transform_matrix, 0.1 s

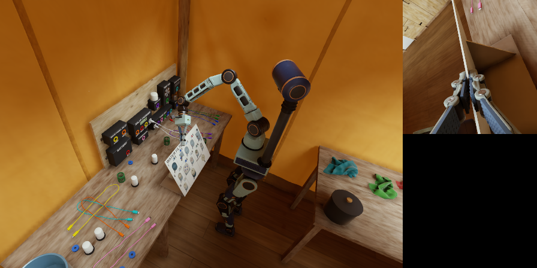R 450 219 254, -36 67 -65, 87 -1 -50, 2. Base. Camera -12 1140 1271, 26 -70 -67, -90 -42 9
matrix: 0.340 0.868 -0.362 0.450 0.740 -0.009 0.673 0.219 0.581 -0.496 -0.645 0.254; gripper: 0.002
base: 0.000 0.000 0.000

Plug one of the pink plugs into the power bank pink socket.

matrix: 0.338 0.869 -0.362 0.450 0.742 -0.009 0.671 0.219 0.580 -0.495 -0.648 0.257; gripper: 0.000
